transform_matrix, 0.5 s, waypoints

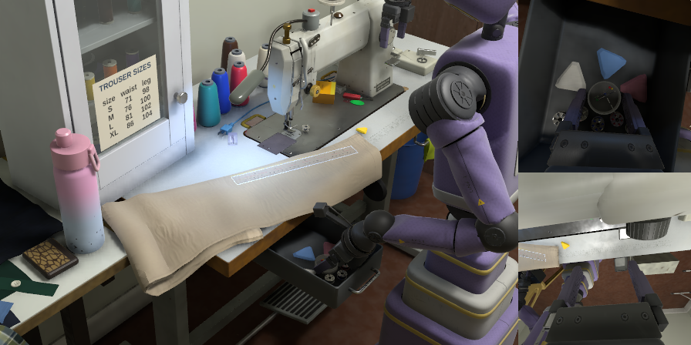R 396 -253 305, 0 0 -100, 0 -100 0, 68. L 205 242 20, 58 4 -81, 7 -100 0, 54. Camera -397 1188 1020, 53 -63 -57, -76 -65 2
right matrix: 1.000 -0.002 -0.002 0.396 -0.002 -1.000 0.000 -0.253 -0.002 0.000 -1.000 0.305; gripper: 0.068
left matrix: 0.808 0.072 0.585 0.205 0.059 -0.997 0.042 0.242 0.586 0.000 -0.810 0.020; gripper: 0.054

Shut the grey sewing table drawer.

right matrix: 1.000 -0.002 -0.001 0.397 -0.002 -1.000 0.000 -0.253 -0.001 0.000 -1.000 0.305
left matrix: 0.801 0.018 0.599 0.196 0.013 -1.000 0.012 0.246 0.599 -0.001 -0.801 0.057; gripper: 0.051
